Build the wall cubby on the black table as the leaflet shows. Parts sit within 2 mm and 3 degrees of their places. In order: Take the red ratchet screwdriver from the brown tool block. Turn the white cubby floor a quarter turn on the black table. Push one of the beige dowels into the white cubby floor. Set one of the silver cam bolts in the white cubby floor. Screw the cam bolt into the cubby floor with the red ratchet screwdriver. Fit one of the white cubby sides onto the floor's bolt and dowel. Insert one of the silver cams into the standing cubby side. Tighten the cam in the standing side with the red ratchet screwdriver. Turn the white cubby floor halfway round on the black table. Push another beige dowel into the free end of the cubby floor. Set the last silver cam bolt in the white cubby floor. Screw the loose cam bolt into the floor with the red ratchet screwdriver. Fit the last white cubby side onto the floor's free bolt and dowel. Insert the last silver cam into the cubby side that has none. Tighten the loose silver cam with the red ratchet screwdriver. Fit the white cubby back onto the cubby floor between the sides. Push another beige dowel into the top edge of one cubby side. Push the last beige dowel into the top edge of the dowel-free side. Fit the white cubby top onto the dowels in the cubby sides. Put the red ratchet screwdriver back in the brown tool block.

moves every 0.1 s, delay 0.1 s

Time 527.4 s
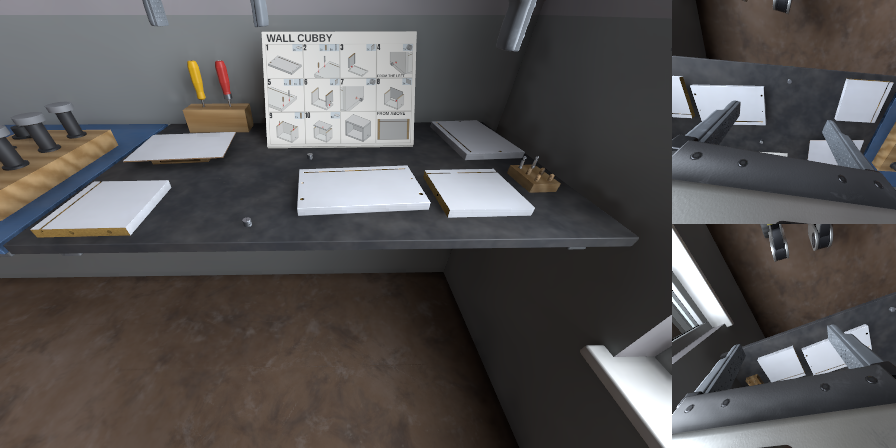C540 R547512307500600500401500511110e587476250 L464510342500600500401500511110e434481282 E507539

hold
R500498500 L500498500
R500494500e500494500 L500494500e500494500
R500488500e500487500 L500488500e499487500
R500483500e501481500 L500482500e499481500
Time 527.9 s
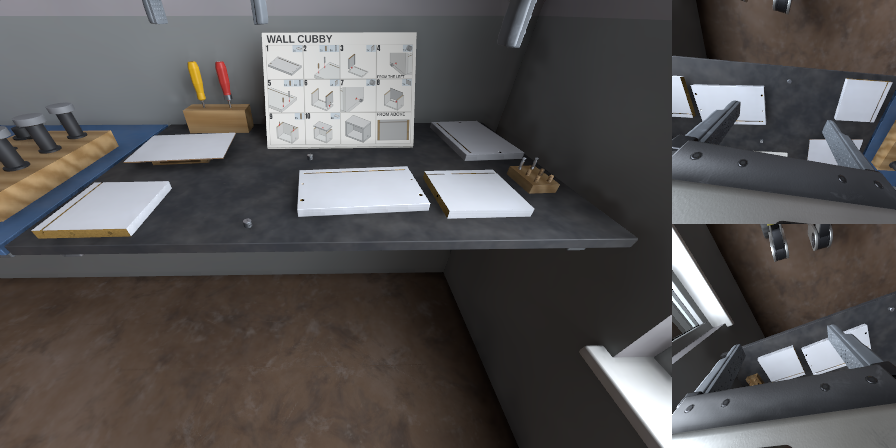C540 R547511307500600500401500511110e587476250 L464509342500600500401500511110e435481282 E507539

R500478500e500479500 L500478500e501479500
R500473500e498478501 L500473500e504479501
R500475500e499479500 L500475500e503479501
R500479500e500479500 L500479500e500479500
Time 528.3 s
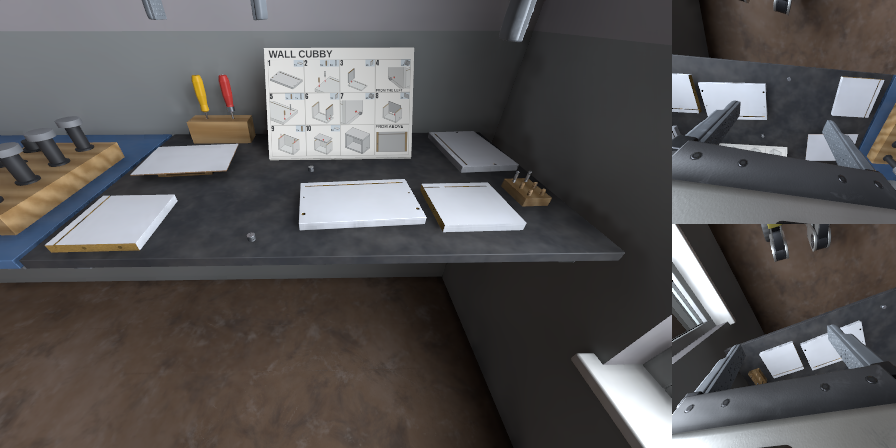C540 R547510307500600500401500511110e587477251 L464508342500600500401500511110e435482282 E507539

R500480500e501479500 L500481500e499479500
R500479500e500479500 L500479500e500479500
R500478500e500479500 L500478500e501479500
R500478500e500479500 L500478500e501479500
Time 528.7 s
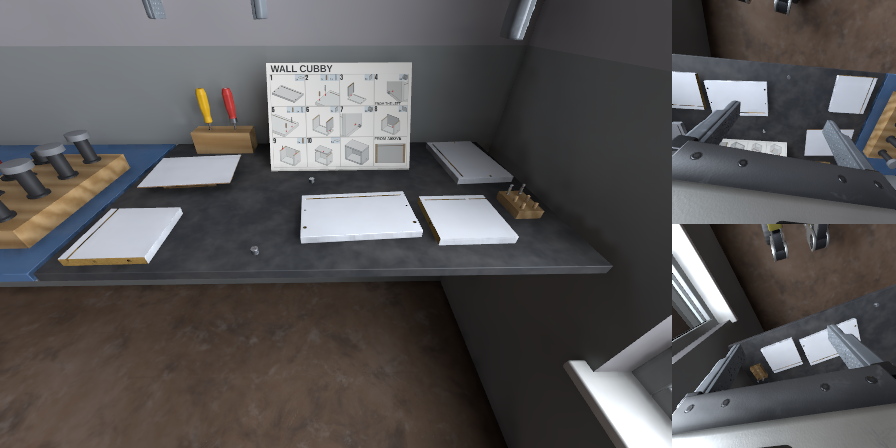C540 R547510307500600500401500511110e587477251 L464508342500600500401500511110e435482282 E507539

R500480500e500479500 L500480500e499479500
R500481500e500479500 L500481500e499479500
R500480500e500479500 L500480500e499479500
R500479500e500479500 L500479500e500479500
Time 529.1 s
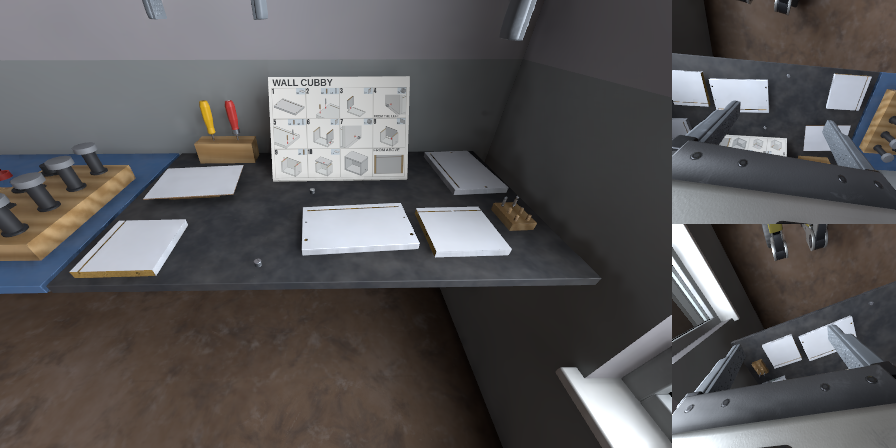C540 R547510307500600500401500511110e587477251 L464508342500600500401500511110e436482282 E507539

R500479500e500479500 L500479500e500479500
R500479500e500479500 L500479500e500479500
R500479500e500479500 L500479500e500479500
R500480500e501479500 L500480500e499479500
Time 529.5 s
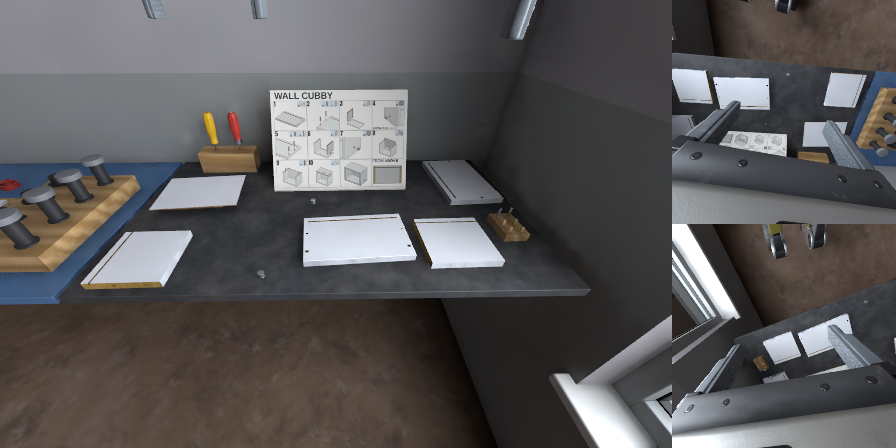C540 R547510307500600500401500511110e587476250 L464508342500600500401500511110e436481282 E507539

R500484500e502479500 L500484500e497479499
R500491500e502485500 L500490500e496484499
hold
hold
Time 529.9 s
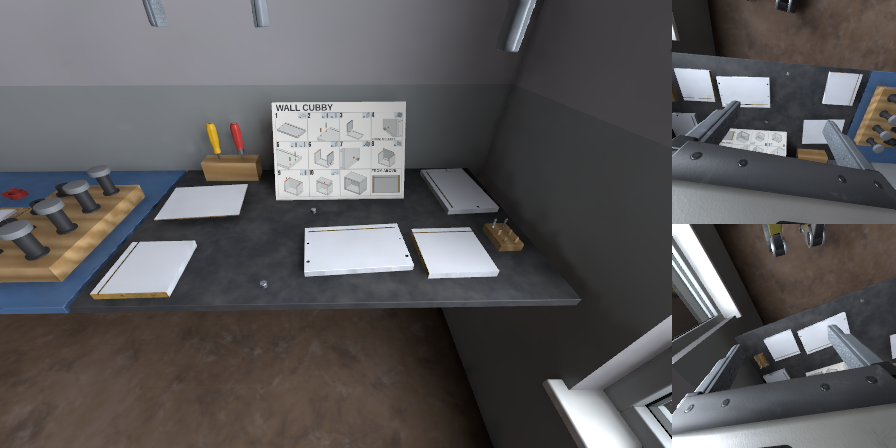C539 R547512307500600500401500511110e587476250 L464510342500600500401500511110e435482282 E507539

R500499501
L500499500
hold
B500500502
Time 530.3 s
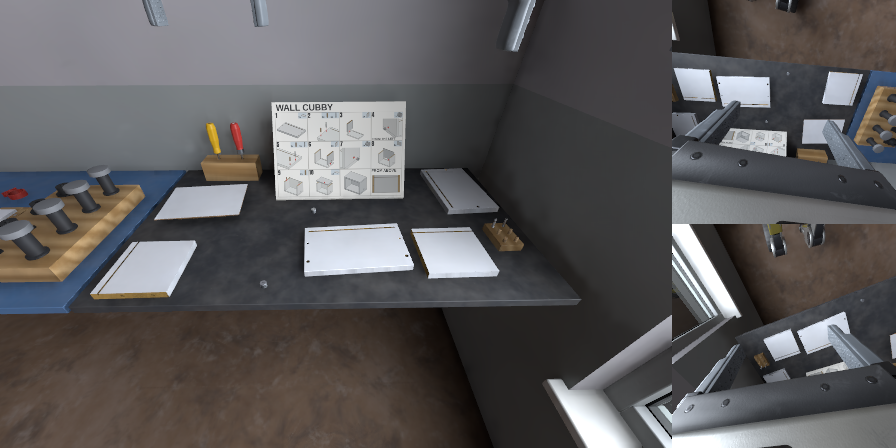C540 R547512307500600500401500511110e587476251 L464510342500600500401500511110e434481282 E507539

B503500511
B508500527
B513501545
L498501501 B517501558
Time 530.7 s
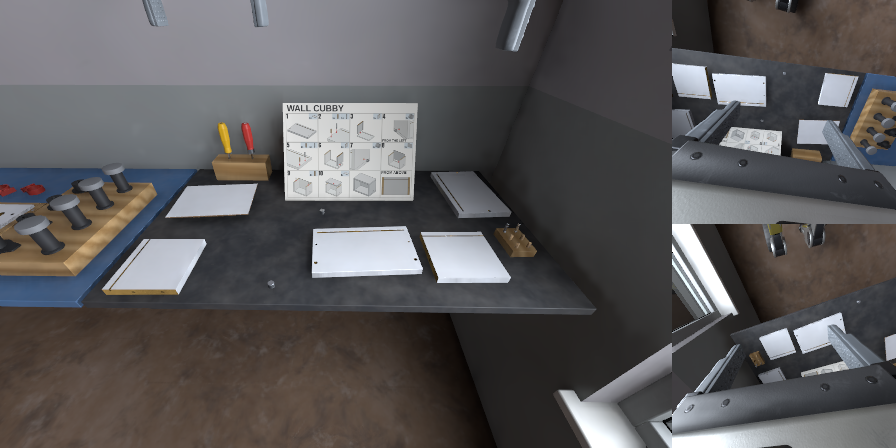C539 R547512307500600500401500511110e588476249 L464509342500600500401500511110e435481283 E507539

R498500501 B519501565
B519501565
L500499500 B517501559
B514501547
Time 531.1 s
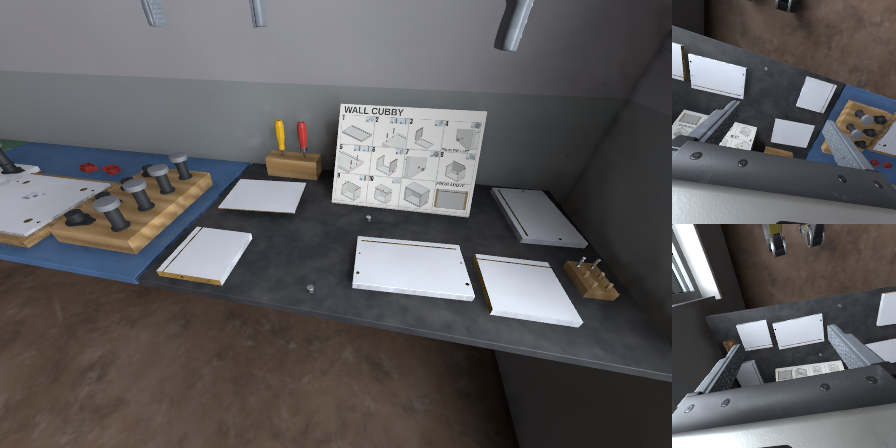C540 R547512307500600500401500511110e587476251 L464510342500600500401500511110e434481282 E507539

B509500532
R502500499 L501500499 B504500514
L502500499 B502500507
B505500511
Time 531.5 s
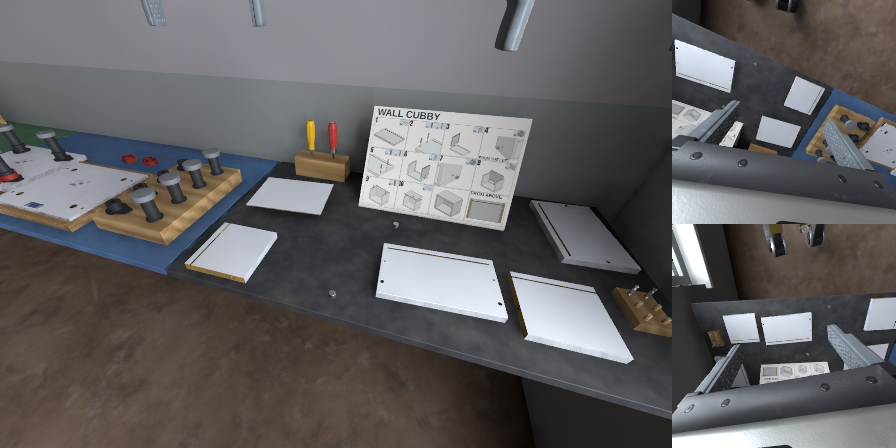C540 R547512307500600500401500511110e587476251 L464510342500600500401500511110e434481282 E507539

L500500501 B510500521
B515500531
R499500501 B519501540
L499500500 B523501549
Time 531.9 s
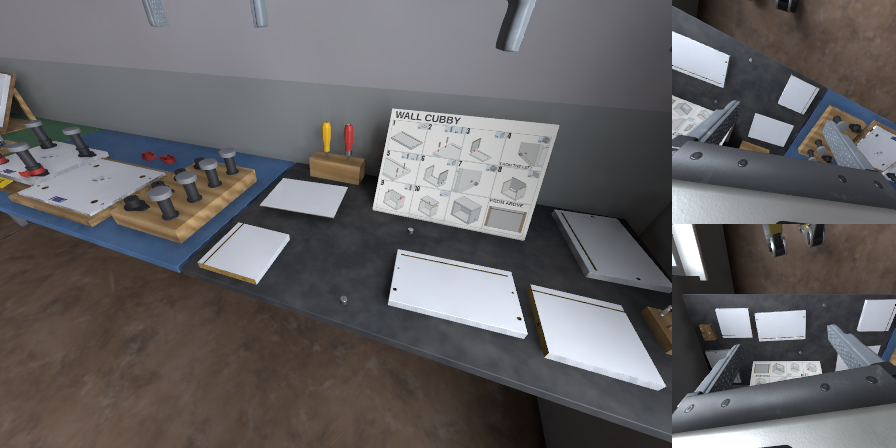C540 R547512307500600500401500511110e587476251 L464510342500600500401500511110e434481282 E507539

B527501556
R499500501 B530502562
B532502568
L499500500 B534502573
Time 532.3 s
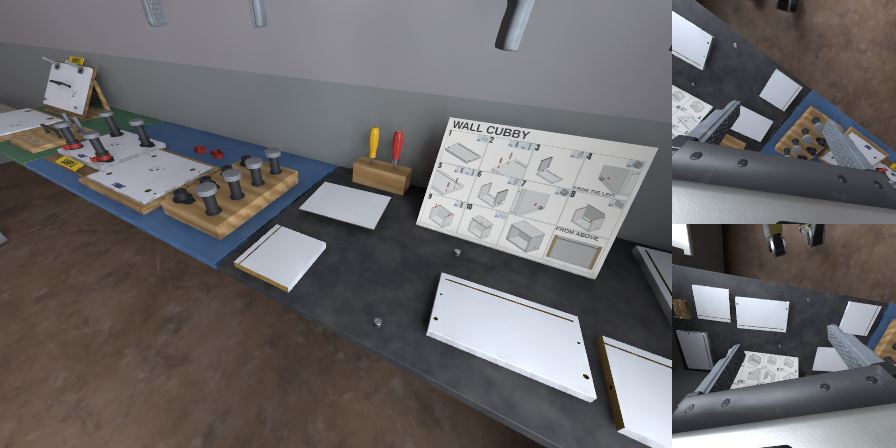C540 R547512307500600500401500511110e588476247 L464510342500600500401500511110e435481282 E507539

B537502578
B538503581
B539503583
B539503583
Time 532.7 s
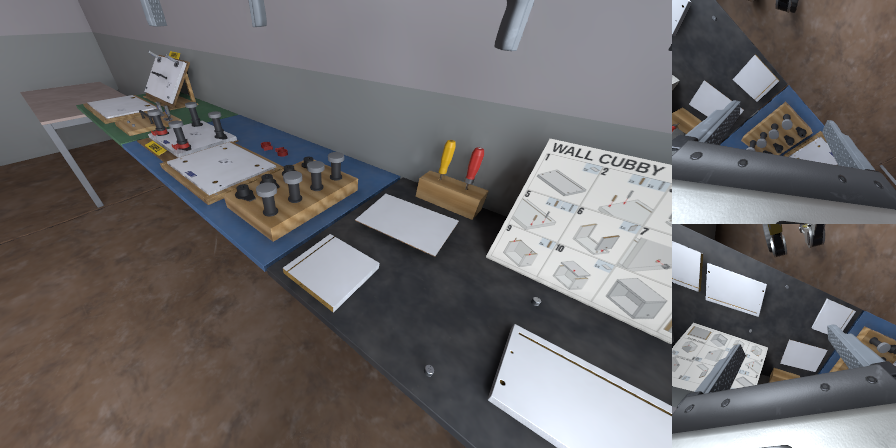C540 R547512307500600500401500511110e588476246 L464510342500600500401500511110e436481282 E507539

B539503583
B539503582
R499500500 B538503580
B536503577
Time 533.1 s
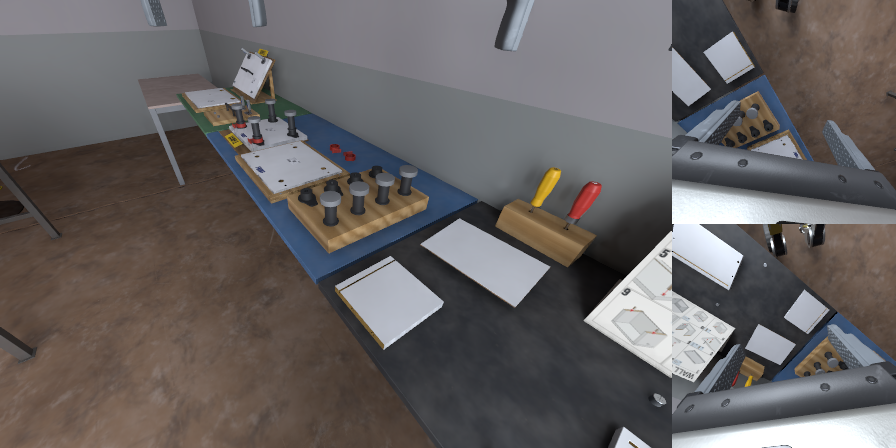C540 R547512307500600500401500511110e587476251 L464510342500600500401500511110e434481282 E507539

B534503572
B532502567
B529501561
B526501555
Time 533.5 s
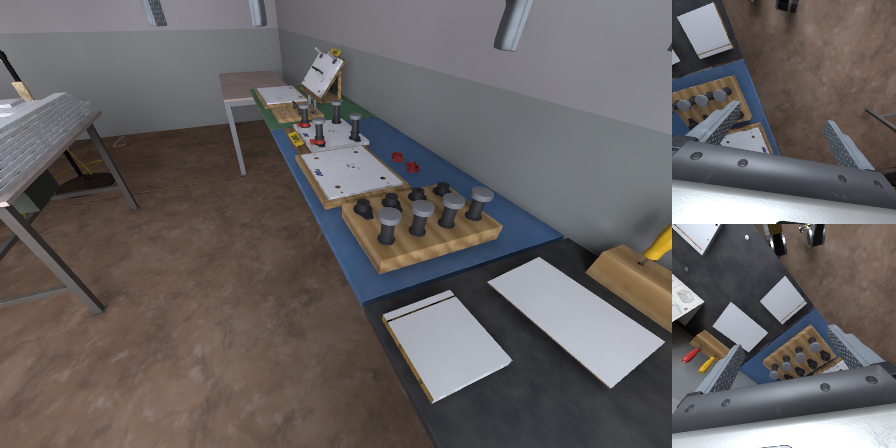C540 R547512307500600500401500511110e588476247 L464510342500600500401500511110e435481282 E507539

B522501547
B518501539
R501500499 B514501530
L501499499 B510500521
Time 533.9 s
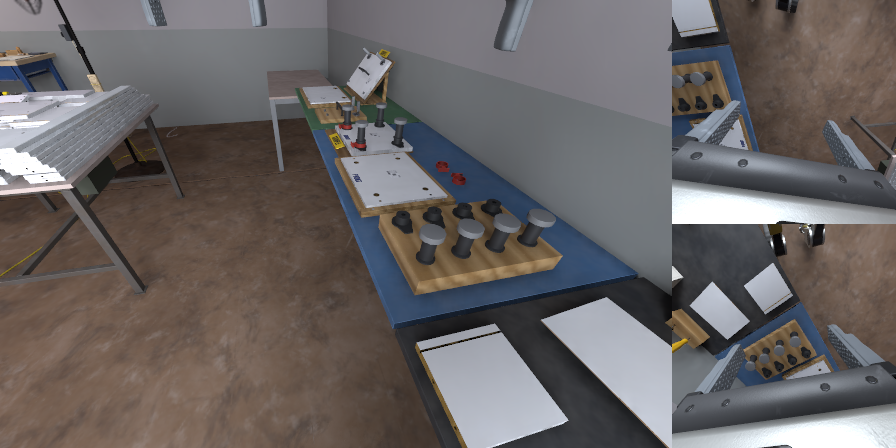C540 R547512307500600500401500511110e587476249 L464510342500600500401500511110e435481282 E507539

B505500511
R501499499 L502500500
hold
hold
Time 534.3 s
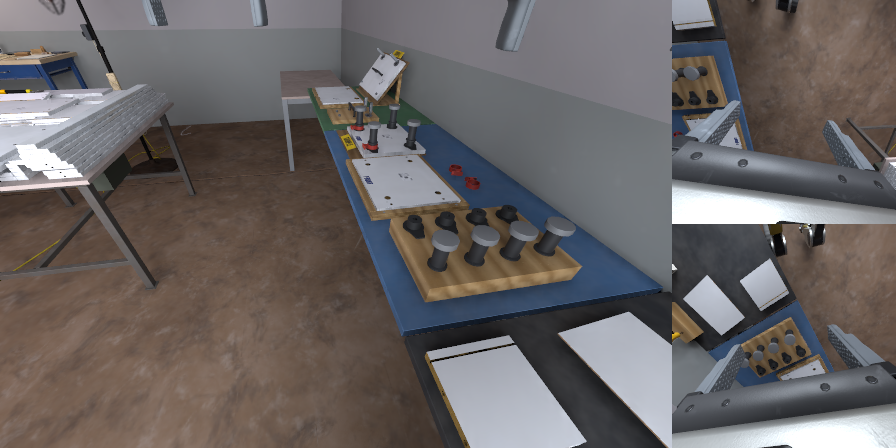C540 R547512307500600500401500511110e587476251 L464510342500600500401500511110e434481282 E507539

L500500500
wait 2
E499500
E485498
E459495
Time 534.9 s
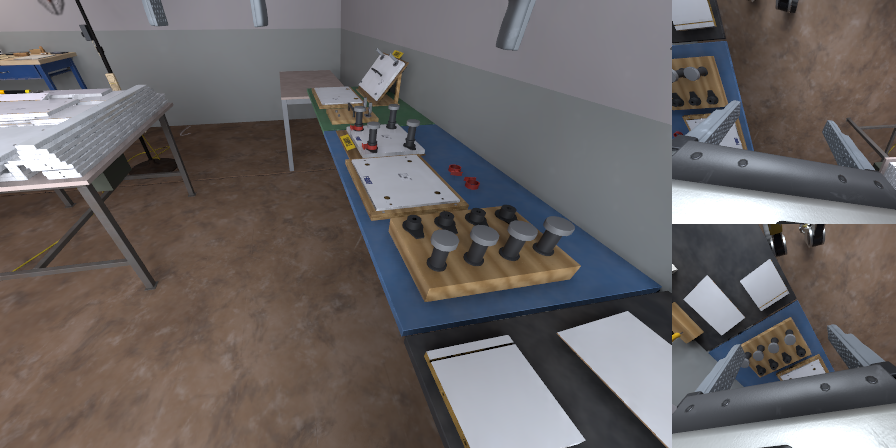C540 R547512307500600500401500511110e587476251 L464510342500600500401500511110e434481282 E507539

E424491
E392487
E369484
E359482
